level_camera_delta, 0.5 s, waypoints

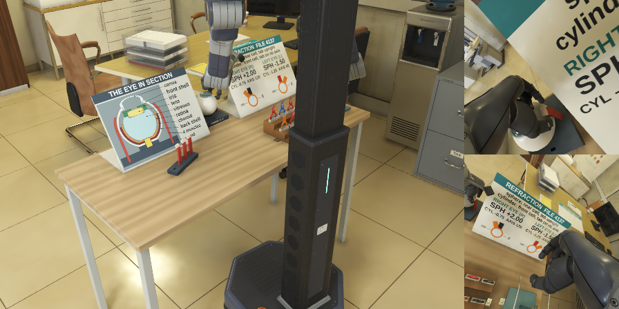R 288 542 1786, 0 100 0, -56 0 83, 21, tips 15 20 124, 15 69 125, 6 43 74, -10 40 66, -22 39 59. L -99 787 1801, -1 100 1, 68 1 -73, 21, tips 15 -23 125, 16 -72 126, 6 -45 69, -10 -41 61, -22 -40 55. Base. Camera 891, -1 52 85, 100 2 0

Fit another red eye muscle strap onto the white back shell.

R500500500500500500491t500508500i500497500m500500501r500501500l501500500 L500500500500500500501t500501500i500500500m500500504r500500504l501500503 B500500500
